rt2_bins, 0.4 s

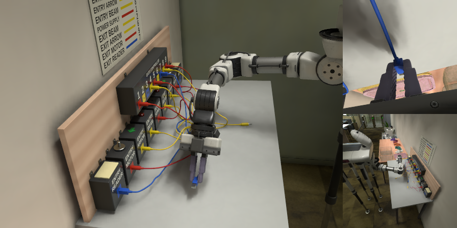R 650 358 58, 8 53 -85, -99 14 -1, 13. Base. Camera 516 1052 643, 24 -85 -47, -97 -23 -8

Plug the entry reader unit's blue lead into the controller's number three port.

0 148 75 181 127 129 50 255 128 128 128
